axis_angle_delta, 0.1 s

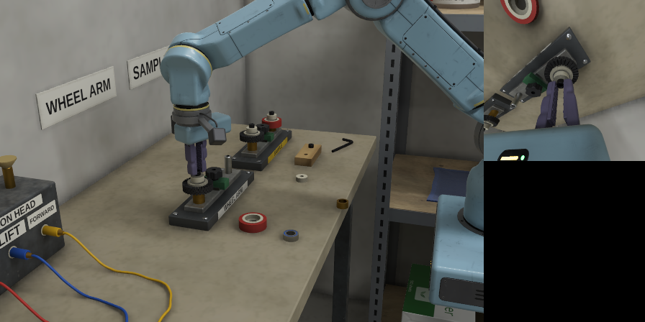R 610 239 954, 1 0 -100, 44 90 0, 10. Camera 190 1119 1337, 33 -87 -36, -94 -34 -3

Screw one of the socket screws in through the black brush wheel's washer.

position: 0.1 -0.2 0.0; rotation: 0.00 0.00 -1.00 29.0; gripper: 0.0
